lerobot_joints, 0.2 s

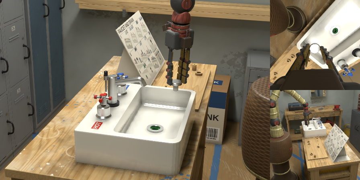R joints -50 -2 29 107 -5 46 -109, 342 346 1049, 5 -3 -100, 31 95 -1, 42. Torso joints 246. Base. Camera -470 1630 1606, 57 -73 -37, -79 -62 2
{"j1.pos": -49.9, "j2.pos": -2.2, "j3.pos": 28.8, "j4.pos": 106.9, "j5.pos": -4.6, "j6.pos": 45.7, "j7.pos": -108.7, "grip.pos": 32, "t1.pos": 246.0, "forward.pos": 0.0, "left.pos": 0.0, "turn_left.pos": 0.0}

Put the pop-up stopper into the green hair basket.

{"j1.pos": -54.8, "j2.pos": 2.4, "j3.pos": 28.6, "j4.pos": 102.4, "j5.pos": -3.7, "j6.pos": 45.2, "j7.pos": -107.3, "grip.pos": 28, "t1.pos": 246.0, "forward.pos": -0.1, "left.pos": 0.2, "turn_left.pos": 0.0}
